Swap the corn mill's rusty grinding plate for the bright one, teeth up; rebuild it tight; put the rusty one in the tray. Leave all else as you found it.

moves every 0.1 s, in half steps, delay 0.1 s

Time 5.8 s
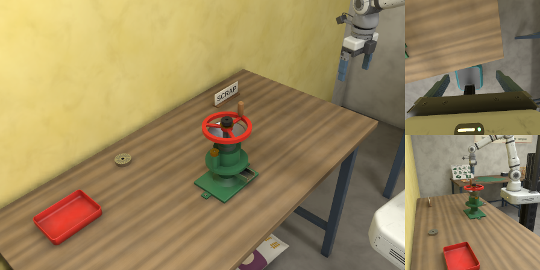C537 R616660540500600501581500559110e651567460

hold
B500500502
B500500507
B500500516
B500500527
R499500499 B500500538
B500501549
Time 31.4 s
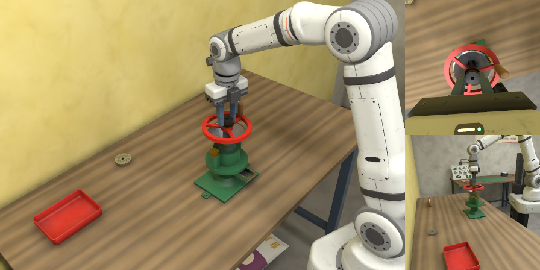C537 R512665486501600501571499570031e568572420

R500498500496380501500
R500500500497382500500
R500500500497382500500
R500500500497380500500
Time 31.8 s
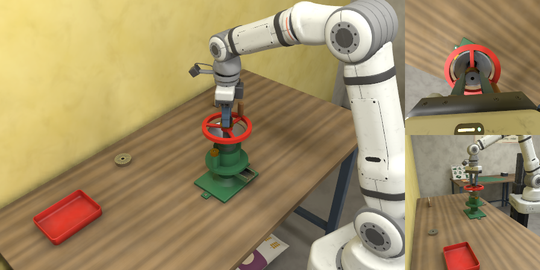C537 R512665486500600501496499600031e568572420

R500500500497380500500
R500500500497380500500
R500500500497380500500
R500500500497380500500
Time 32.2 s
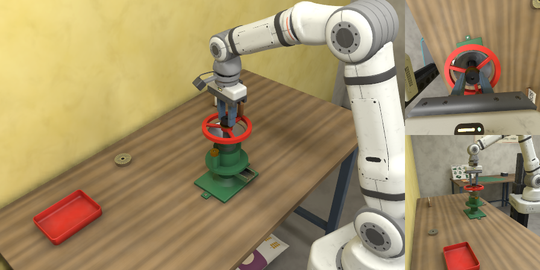C537 R512665486500600501423499564031e568572420

R500500500497380500500
R500500500497380500500
R500500500497380500500
R500500500497388500500
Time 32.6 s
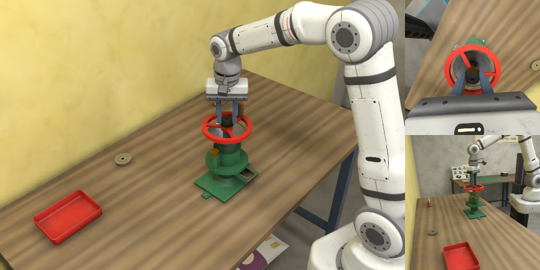C537 R512665486500600500401500486031e568572420

R500500500499428499500
R500500500500470500500
hold
hold
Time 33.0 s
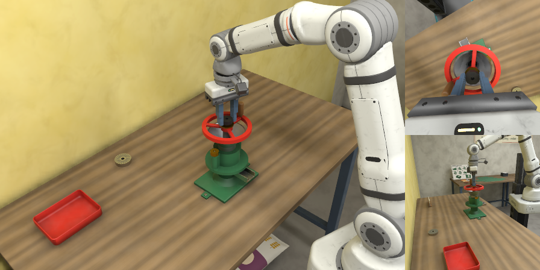C537 R512665486500600500411500455031e568572420

R500500500500500500510
hold
hold
hold
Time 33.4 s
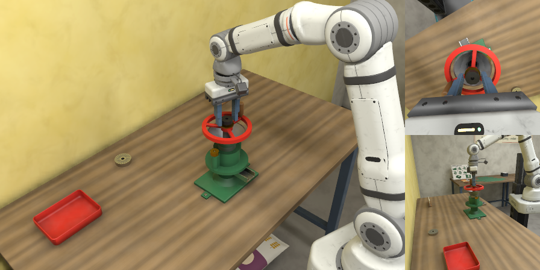C537 R512665486500600500411500455041e568572420

R500498500500508500500
R500498500500546500500
R500500500500590500500
R500500500500614500500
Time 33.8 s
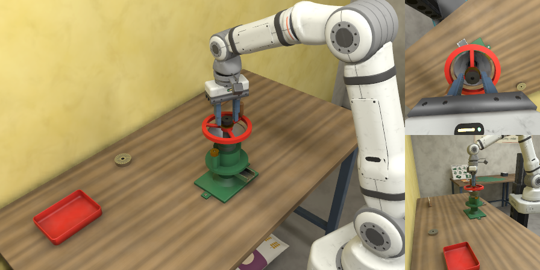C537 R512665486500600500401500484041e568572420

R500500500500618497500
R500500500500620497500
R500500500501620499500
R500500500501620499500
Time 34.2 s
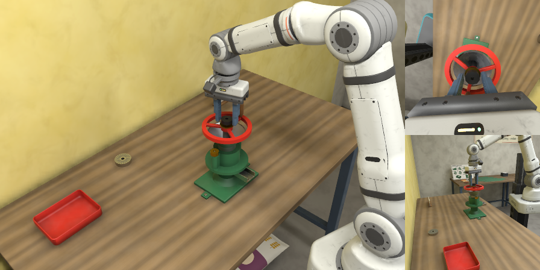C537 R512665486500600500422500562041e568572420

R500498500500620500500
R500500500500620500500
R500500500501618499500
R500500500501618499500
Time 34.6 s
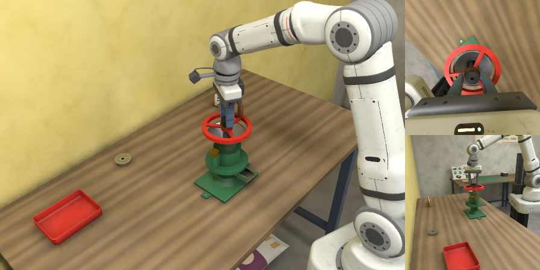C537 R512665486500600500493500600041e568572420

R500500500501620499500
R500500500500620500500
R500500500500620500500
R500500500500620500500
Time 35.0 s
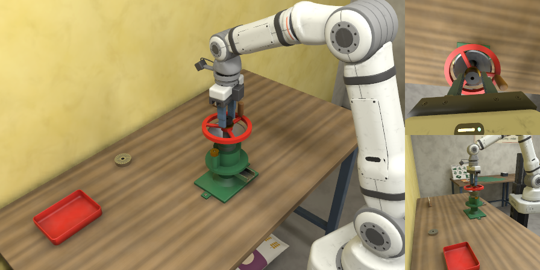C537 R512665486500600500570500572041e568572420

R500500500501620499500
R500498500501618499500
R500498500500618500500
R500500500500620500500
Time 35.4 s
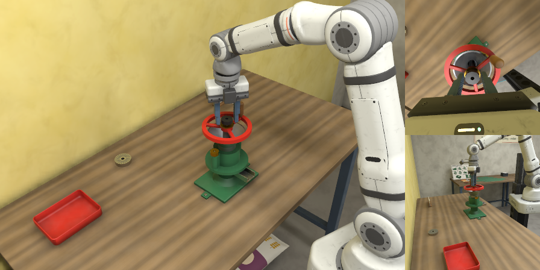C537 R512665486500600500600500497041e568572420

R500500500500620500500
R500500500501620499500
R500500500501612499500
R500500500500572500500
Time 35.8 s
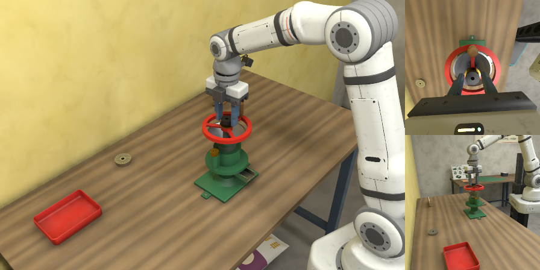C537 R512665486500600500565500424041e568572420

R500500500500530500500
R500500500
R500500500500500500460
hold
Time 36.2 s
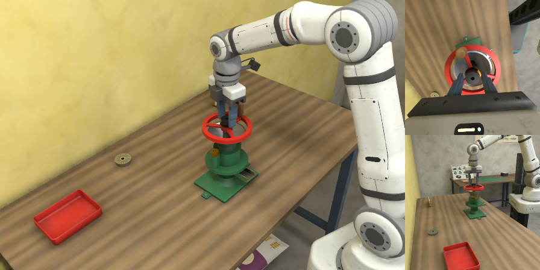C537 R512665486500600500555500416041e568572420

hold
hold
hold
hold
